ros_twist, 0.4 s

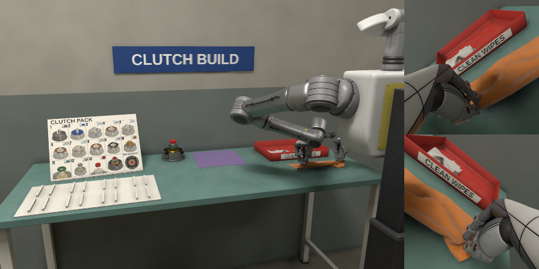R 460 -159 43, 0 0 -100, 100 0 0, 0, tips 18 44 133, 26 59 135, 6 59 134, -11 46 60. L 460 47 43, 0 0 -100, -100 0 0, 0, tips 18 -46 134, 27 -59 136, 6 -54 133, -11 -46 60. Base. Camera -843 885 564, 94 -23 -25, -24 -97 0

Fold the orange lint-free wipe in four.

right_twist: {linear: {x: -0.038, y: 0.000, z: -0.032}, angular: {x: 0.00, y: 0.00, z: 0.00}}
right_gripper: {position: 0.000}
right_thumb: {thumb_x: 0.000, thumb_y: 0.000, thumb_z: 0.000}
right_index: {index_x: 0.000, index_y: 0.000, index_z: 0.000}
right_middle: {middle_x: 0.000, middle_y: 0.000, middle_z: 0.000}
right_ring: {ring_x: 0.000, ring_y: 0.000, ring_z: 0.000}
left_twist: {linear: {x: -0.038, y: 0.001, z: -0.032}, angular: {x: 0.00, y: 0.00, z: 0.00}}
left_gripper: {position: 0.000}
left_thumb: {thumb_x: 0.000, thumb_y: 0.000, thumb_z: 0.000}
left_index: {index_x: 0.000, index_y: 0.000, index_z: 0.000}
left_middle: {middle_x: 0.000, middle_y: 0.000, middle_z: 0.000}
left_ring: {ring_x: 0.000, ring_y: 0.000, ring_z: 0.000}
cmd_vel: {linear: {x: 0.000, y: 0.000}, angular: {z: 0.000}}
